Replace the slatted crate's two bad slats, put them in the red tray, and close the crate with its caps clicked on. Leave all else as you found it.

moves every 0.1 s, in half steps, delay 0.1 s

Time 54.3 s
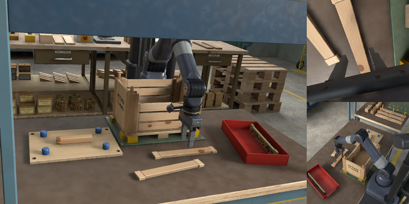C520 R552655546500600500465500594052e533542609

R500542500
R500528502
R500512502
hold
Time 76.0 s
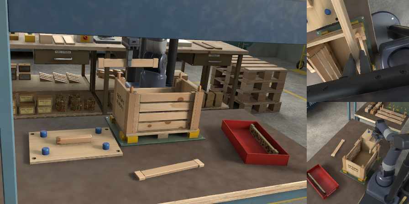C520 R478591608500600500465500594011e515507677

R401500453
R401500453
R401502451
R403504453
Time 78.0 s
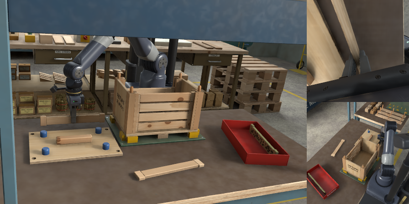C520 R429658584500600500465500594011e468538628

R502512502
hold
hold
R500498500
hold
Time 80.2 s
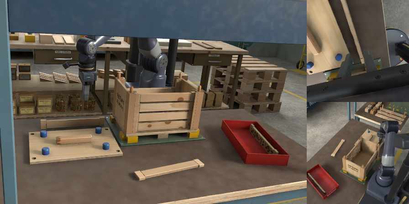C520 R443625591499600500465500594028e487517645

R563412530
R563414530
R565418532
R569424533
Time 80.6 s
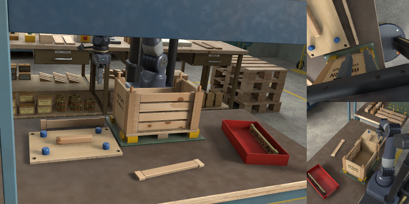C520 R457606598499600500465500594028e502510660

R577438536
R586454541
R593470544
R597484547
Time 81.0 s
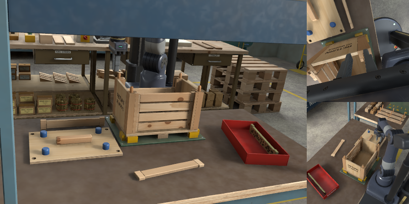C520 R475596607499600500465500594028e514507677

R597496547
R599500547
R601500545
R597502545
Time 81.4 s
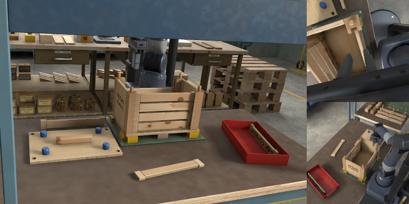C520 R497595618499600500465500594028e520509694

R580522538
R558548526
R534578512
R512598502
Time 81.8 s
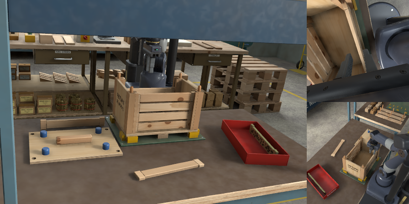C520 R510605624499600500465500594028e517510700

R502600498
R500592498
R500570500
R498548500
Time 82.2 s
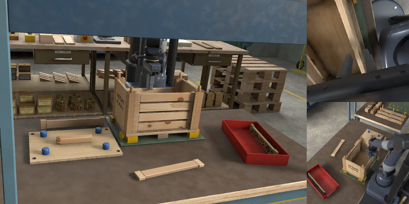C520 R510624624500600500465500594028e516507685

R498524500
R500508500
hold
R500498500500500500472
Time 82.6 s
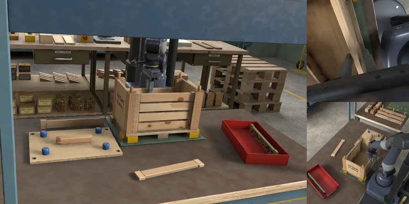C520 R510628624500600500465500594028e515507682

hold
hold
hold
hold
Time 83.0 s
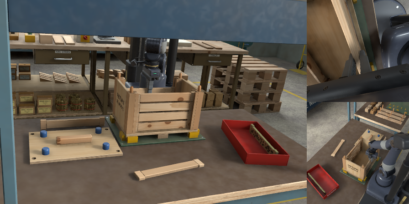C520 R510627624500600500465500594011e515507682

hold
hold
hold
R500484498
R500466498
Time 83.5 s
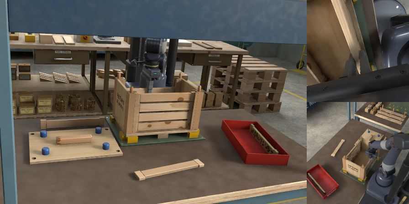C520 R510626624500600500465500594011e515507683

R500442498
R500422500
R500410500
R500410500
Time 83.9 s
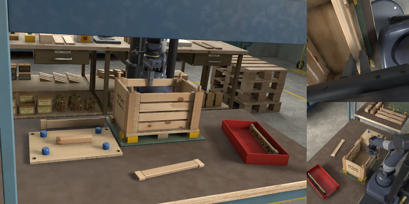C520 R510611624500600500465500594011e517509696

R496412499
R487416496
R462438485
R432462477
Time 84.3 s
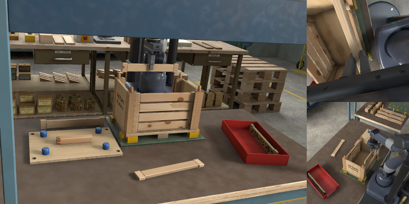C520 R506593622500600500465500594011e519510702

R411484470
R398496465
R396502464
R396502466
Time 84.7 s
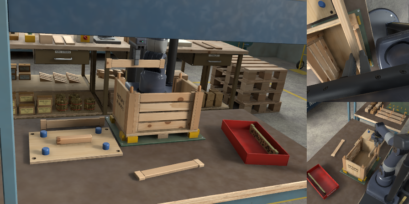C520 R486591615501600500465500594011e520508689

R394500466
R394502466
R394502464
R394502464
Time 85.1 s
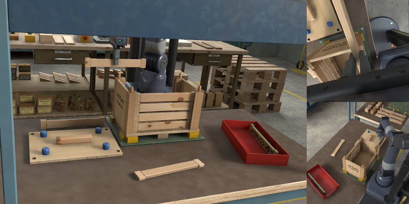C520 R464591608501600500465500594011e511507673

R394502464
R396504466
R398516465
R407534468
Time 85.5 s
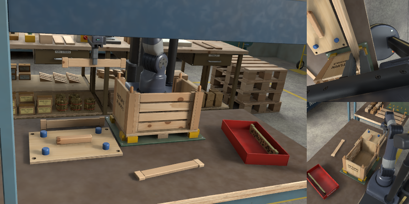C520 R441593600500600500465500594011e497511659

R424562474
R445586481
R468600488
R483608492
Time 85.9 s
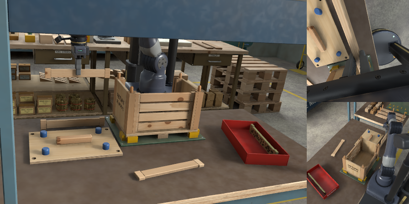C520 R428610596500600500465500594011e484517650

R491608495
R491606495
R490606497
R490608497
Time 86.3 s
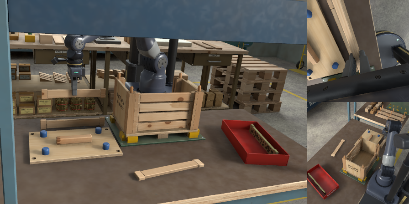C520 R426634595500600500465500594011e475524642

R494604497
R496598499
R498574500
R500556502
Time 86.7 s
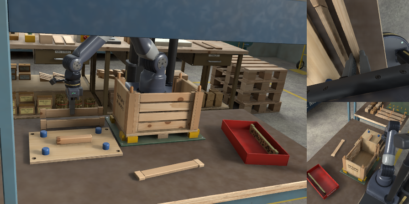C520 R425654594500600500465500594011e467534634

R502536502
R502526500
R502512500
hold
